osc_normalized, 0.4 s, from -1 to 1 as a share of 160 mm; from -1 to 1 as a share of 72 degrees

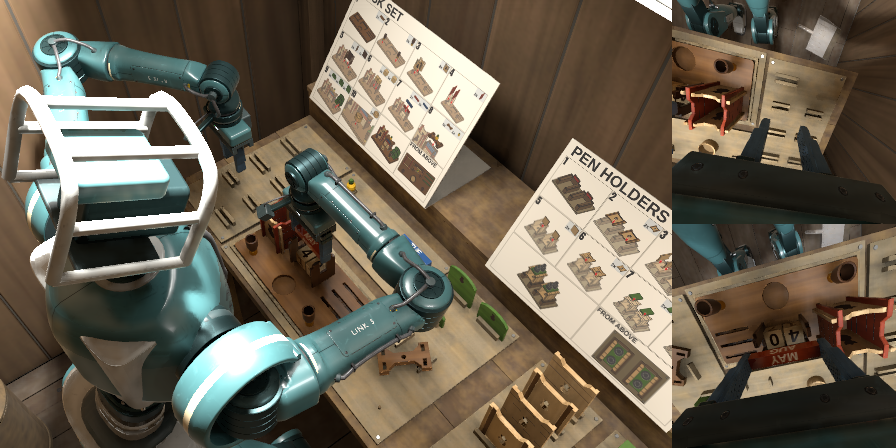R 376 34 115, 0 0 -100, 10 99 0, 89. L 372 271 164, 0 0 -100, 10 99 0, 39. Base. Camera -95 -573 1191, 40 45 -80, 74 -67 -1

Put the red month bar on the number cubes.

[-0.002, 0.003, -0.036, 0.000, 0.000, 0.000, -0.44, 0.000, 0.000, 0.000, 0.000, 0.000, 0.000, 0.29, 0.000, 0.000, 0.000]
